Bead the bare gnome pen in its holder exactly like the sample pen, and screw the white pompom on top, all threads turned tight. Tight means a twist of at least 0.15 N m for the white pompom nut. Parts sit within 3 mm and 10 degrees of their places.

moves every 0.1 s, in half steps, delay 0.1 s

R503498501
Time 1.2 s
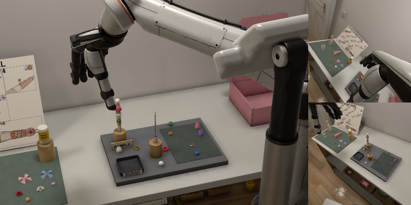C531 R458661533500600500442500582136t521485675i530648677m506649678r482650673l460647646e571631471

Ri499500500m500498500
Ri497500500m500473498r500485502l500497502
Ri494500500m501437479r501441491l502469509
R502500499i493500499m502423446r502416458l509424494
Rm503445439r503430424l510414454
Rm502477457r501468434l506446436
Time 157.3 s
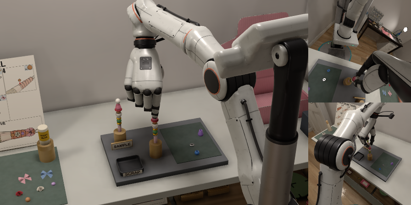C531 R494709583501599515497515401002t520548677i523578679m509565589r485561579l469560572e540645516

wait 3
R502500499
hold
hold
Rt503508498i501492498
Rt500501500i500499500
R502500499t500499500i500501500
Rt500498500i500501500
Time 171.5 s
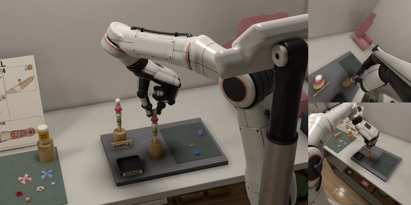C531 R495709584493600496586509551000t524552676i525580678m509564590r486561580l469559573e546634492

R502498499500544500500
R504498498500542500500t505534486
R502498499499528498500
hold
hold
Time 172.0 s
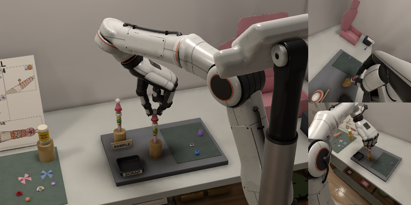C531 R495709584492600499598508520000t523552676i525580678m509564590r486561580l469559573e540637498

R504496498
Rt505526491i502475490
Rt502509497i501491497
Rt500499500i501500500
Rt500499500i501501500
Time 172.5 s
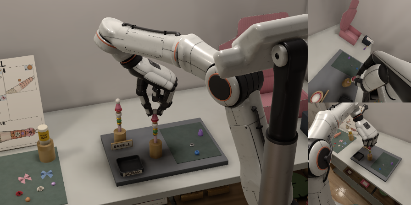C531 R495709584492600498598508519000t523551676i523581678m509564589r486561580l469559573e540638499

Rt500499500i501501500
Rt500499500i500502500
Rt500495500i500505500m500499502r500499502l500499502
Rt499494499i498506499m500500503r500500505l500498505
Rt499496500i498504500m500499510r500498505l500498504
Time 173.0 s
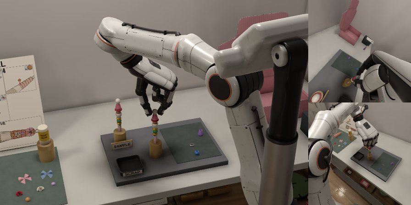C531 R495709584492600498598508519005t523548677i524585679m509563590r486561580l469559573e540638499

Rt499499500m500499506r500497509l501498508
Rt500497500i499503500m500496507
R502486499t500492500i499508499m499498505r500501505l501499506
R502472499t500486500i499514499m499499505r500500503
R505458496t499483500i499517500r500500503
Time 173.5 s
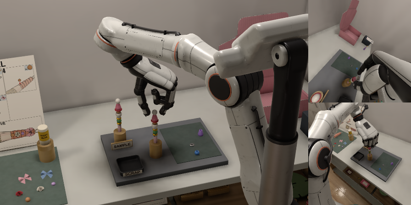C531 R495708584492600498598508519014t522541676i522592678m509560601r486558591l469556583e540638499

R506450493i500513500m500501502r500499502
R509442490t500493500m500501502
R512442484i500502500m500501502
R515444476
R520448471m500501501
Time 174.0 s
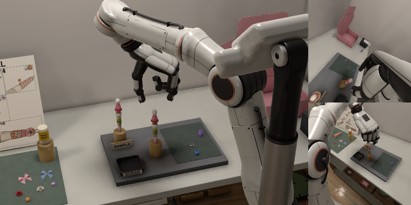C531 R497694581492600499598508519040t521524676i522609678m509561605r486557593l470555584e542637497

R520456471
R516468477
R510484487
R505496496
hold
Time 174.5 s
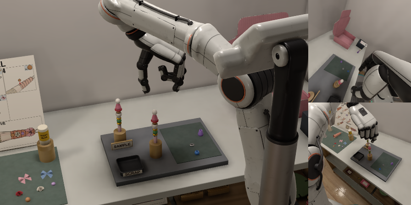C531 R500684575492600499598508519041t522523676i521609678m509562606r486557593l470555584e546635492

hold
R503500501498480501500t500504500i500498500
R501502502498458501500t500506500i500492500
R498506505501440502500t500506500i500490500
R493510510501428502500t500505500i500496500
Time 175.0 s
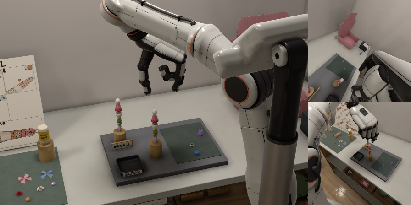C531 R500685575493600496594508534037t522526677i521607678m509562606r486557593l470555584e548634490

R490518513501418502500t500504500i500496500
R488524518502412504500t500504500
R485530520502408504500t500501500i500499500
R482534519504408505500t500505499i500495499m500500498r500500499l501500499
R484538518504410505500t500499500i499500500m500500499r500500501l501500501
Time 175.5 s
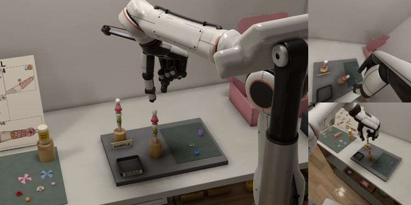C531 R498691580498599490542510590027t521532677i522600678m509562606r486557593l470555584e559631479

R489536514502416505500t500505499i500495499m500500499r500500499l500500499
R491532510503426507500t500498501i500502501r499500500l500500501
R494526507503432507500t500502500i500498500m500500501
R499524503502438505500t500506499i500493499m500500498r500500498l501501498
R500524500502442504500t499500500i499500500m500500501r500500501l501500500
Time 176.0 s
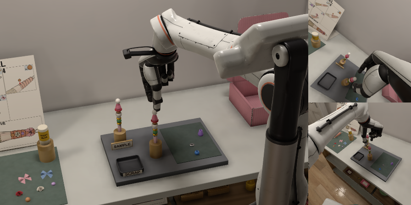C531 R494701583505599490466511593025t521534677i522599678m509562604r485557593l470555584e564631474

R500522500502442504500t500498500l500500501
R499520498502442504500t500496501
R501518497500442504500i500501500
R501516497499442503500
R500514500499442503500
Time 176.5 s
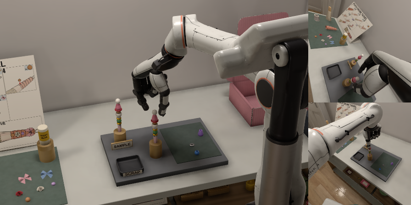C531 R494707583508600495421509560025t521534677i521599678m509562605r486557594l469556585e562631478

R499510498497442503500
R501506497497448503500
R500502500498458501500
R500500500498472501500
R500500500498488501500
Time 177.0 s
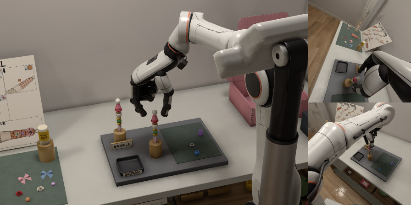C531 R494709583509600500401509514025t521534677i522598678m509562605r486557594l469556585e558632488

hold
R501498497
hold
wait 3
R499498498
hold
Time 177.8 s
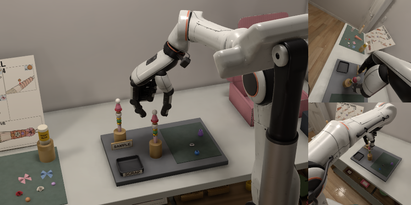C531 R493709583509600499401509509025t521534677i522598678m509562605r486557594l469556585e557633490

hold
R502498499
R504496500
R506494504t500504500i500498500
Rt500506500i500496500
Ri500496500
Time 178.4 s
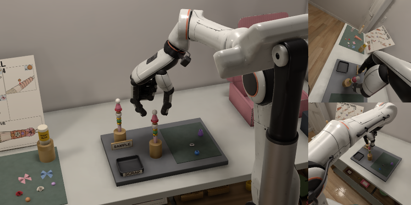C531 R494709584509600499401509509022t521536677i522598678m509562605r486557594l469556585e557633490

Rt500505500i500495500
Rt500504500i500495500
Rt500504500i500495500
Rt500504500i500495500
Rt500504500i500495500
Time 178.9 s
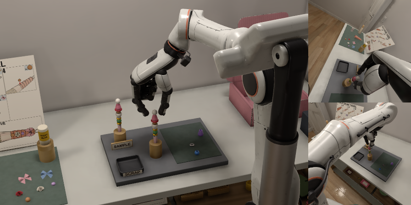C531 R494709584509600499401509509011t522543677i522591678m509562605r486557594l469556585e557633490

Rt500504500i500495500
Rt499504500i500495500
Rt499505500i500495500
Rt500505500i501494500
Rt500501499i500498499
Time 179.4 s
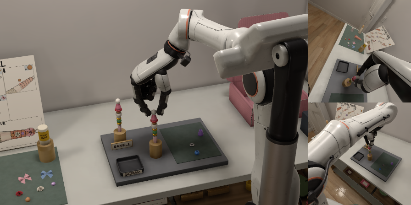C531 R494709584509600499401509509002t521549677i522584679m509562605r486557594l469556585e557633490

Rt501506498i501493498m500500499r500500498l501500498
Rt502512496i502488496m500499495r500500496l501501496
Rt502516495i503486495r500500496
Ri502487495m500500495r500500496l501501496
Ri502486495m500500495r500500496l501501497
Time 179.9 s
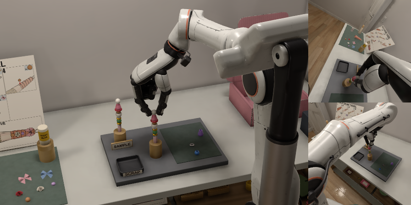C531 R494709584509600499401509509000t521550676i523581678m509561601r486557590l470556581e557633490

Rr500501496l501501497
Rm500500496r500501496l500501497
Rm500500496r500501496l500501497
R502498499500502500500t502519494i503483494m500500496r500501496l500501497
R502498499500512500500t503529489i505473489m500501496r500501497l500501497
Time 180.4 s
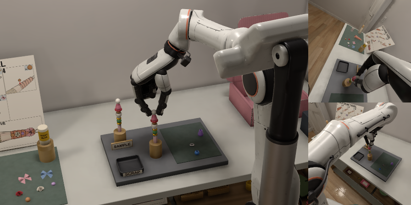C531 R494709584509600499401509509000t521550676i523581678m509562594r486558584l469558576e557633490

R502498499500526500500t504534486i506468486m500501497r500501497l500501497
R501498497500536500500m500501497r500502498
R501498497502540499500m500501498r499502498
R502498499502540499500t508534486
R503496501502538499500m500501499
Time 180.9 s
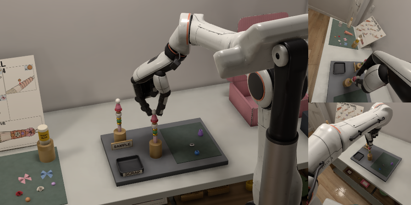C531 R494709584508600496408509538000t518551676i523580677m509563590r486561580l469559573e559632484

R503498501502532499500
R502498499502524499500
R502498499502512499500
Rt510534486
hold
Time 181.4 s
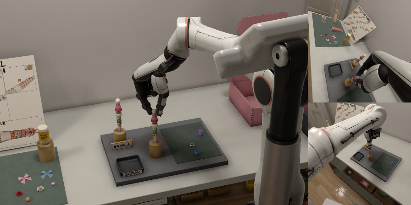C531 R494709584507600495418509557000t518551676i523580677m509564589r485561580l469560572e561631479

hold
R502498499500512500500
R502498499500524500500
R502498499502532499500t511534487i506470487
R502498499502536499500
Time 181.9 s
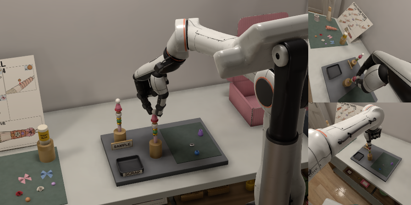C531 R494709584506600494426509567000t518551676i523580677m509564589r485561580l469560572e562631477

R502498499500532500500
R502498499500524500500
R503500501502514499500
hold
hold
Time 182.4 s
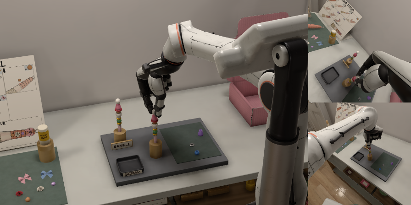C531 R494709584504600493443508582000t520551676i523580678m509564589r485561580l469560572e563631474

hold
hold
R502500499499500498500
Rt511534486
hold
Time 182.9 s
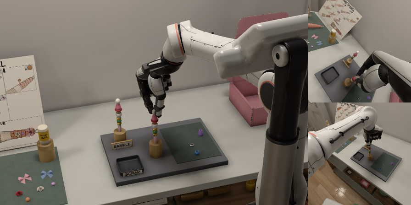C531 R494709584505600493443508582000t520551676i523580678m509564589r485561580l469560572e563631474

hold
hold
R502500499500512500500
R502500499500524500500
R502500499500530500500
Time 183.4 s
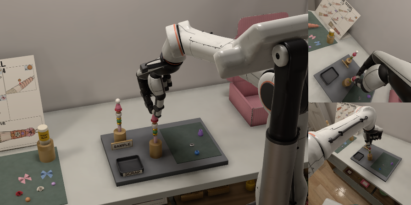C531 R495709584504600493448508585000t521551676i523580678m509564589r485561580l469560572e563631474

R502500499500534500500
R502500499499532498500
R500500500499528498500
R500500500502516499500
hold
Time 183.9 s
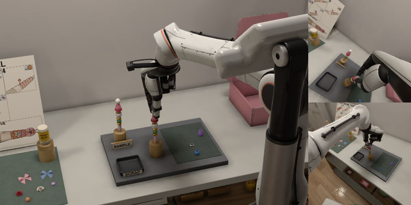C531 R495709584502600492474508596000t522551676i523580678m509564589r485561580l469560572e564631473

R500500500499500498500
hold
hold
R502500499500510500500
R502500499500522500500
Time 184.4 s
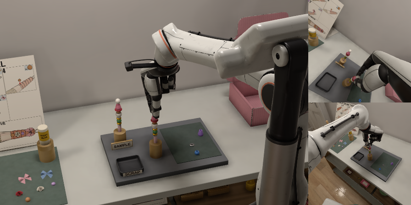C531 R495709584502600492475508596000t522551676i523580678m509564589r485561580l469560572e564631474

R502500499500530500500
R502500499500534500500
R502500499499534498500
R502500499499528498500
R502498499499518498500
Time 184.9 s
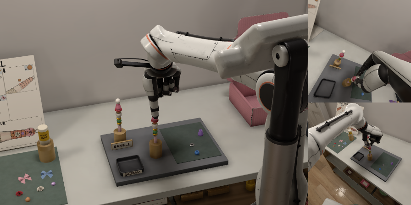C531 R495709584499600492503508600000t520551676i523580678m509564589r485561580l469560572e563631475

hold
hold
hold
hold
R502500499500520500500
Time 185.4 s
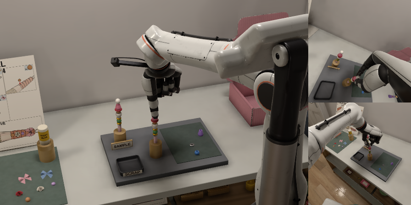C531 R495709584499600492508508599000t519551676i523580678m509564589r485561580l469560572e562631476

R504500498500540500500t512535485i505471487
R504500498500546500500
R503498501499542498500
R501498502499526498500t513533486i499468485
hold
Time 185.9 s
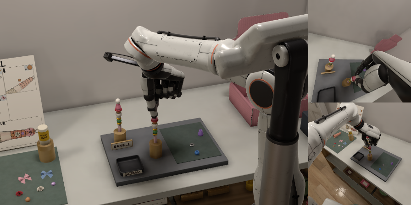C531 R495709584496600493540508591000t519553676i531579678m509564589r485561580l469560572e558631480

Rt515533486
Rt518534486i503470486
hold
Rt519535485i505472487
R502498499
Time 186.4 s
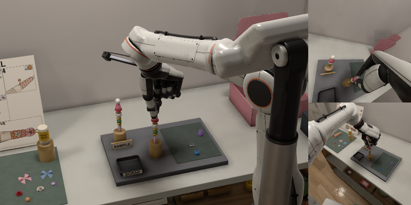C531 R495709584497600493541508591000t517551676i523580677m509564589r485561580l469560572e557631481

hold
R502498499500512500500i505472488
R504498498500530500500
R504498498498542501500
R499498503500546500500i498467484
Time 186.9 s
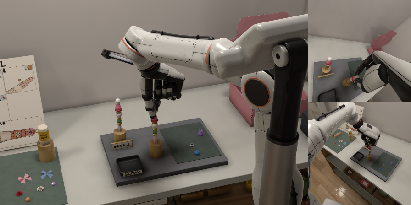C531 R496709583495600493554508584000t523552676i533579678m509564589r485561580l469560572e556632482

R497498503499536498500t514534485i496466483
R499498503499518498500t516534485i498467484
Ri504471487
Rt509535485i505473488
hold
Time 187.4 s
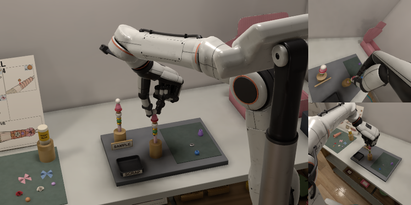C531 R495709584494600494570508571000t529551676i523580677m509564589r485561580l469560572e551633487

R501498502t505534485
hold
Rt503522492i503481493
Rt501505499i500495499
Rt501499500i500501500
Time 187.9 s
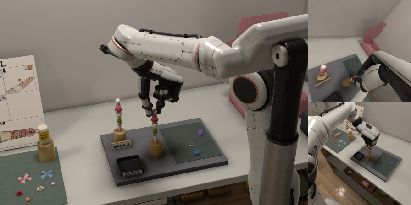C531 R495709584494600494570508571000t529552676i523581678m509564589r485561580l469560572e551633487

Rt501499500
Rt501499499i500502499
Rt501498500i500502500
Rt498495500i499506500m500500503r500499502l500499502
Rt495495500m500501506r500498506l501497507
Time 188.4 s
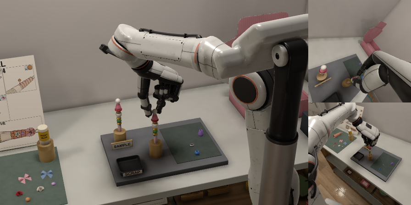C531 R495709584494600494570508571004t530548676i523584678m509564589r485561580l469559573e551633487

Rt494497500m500499506r500498505l501498505
Rt495499500m499498510r500498508l502497505
R502496499t497496500i499504500m499498508r500499507l501498504
R502484499t498490500i499510500m499501505r500499507l501498504
R504470498t498485500i499514500m500500503r500500503
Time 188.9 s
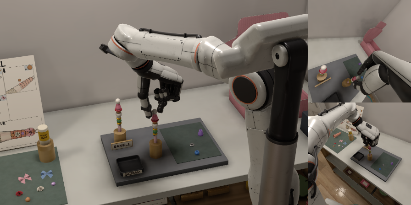C531 R495708584494600494570508571013t523542676i522591678m509562601r486557591l470555581e551633487

R505456496t499483500i500517500m500500503r500500502l501500502
R504448494i500512500
R508442488t500494500m500500502l500501502
R512440482
R517442475
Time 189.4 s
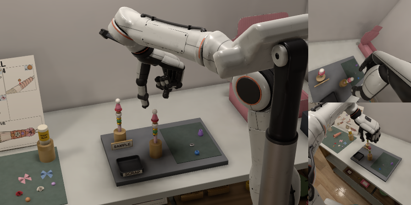C531 R496695582494600494570508571041t521524676i522609678m509562605r486557594l470555584e552632485

R520450471
R519458474
R515470480
R509486490
hold
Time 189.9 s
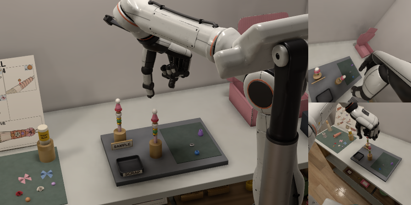C531 R501684576494600495570508571041t521523676i522610678m509562605r486557594l469555585e557631480

hold
hold
hold
hold
hold
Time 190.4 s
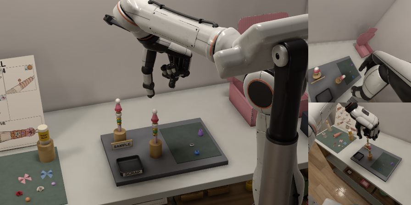C531 R501684576494600494570508571041t521523676i522610678m509562605r486557594l469555585e557631480

hold
hold
hold
hold
hold
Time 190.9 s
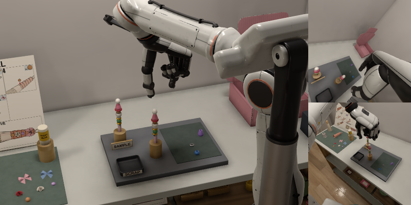C531 R501684576494600494570508571041t521523676i522610678m509562605r486557594l469555585e557631480

done
